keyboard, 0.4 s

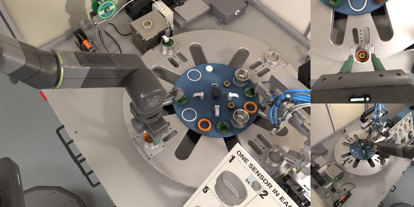R -37 823 388, 0 100 0, 59 0 -81, 51. Base. Camera 877, -2 86 51, 100 3 0

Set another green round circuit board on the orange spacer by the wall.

> d36 r18 w54 e11 x19
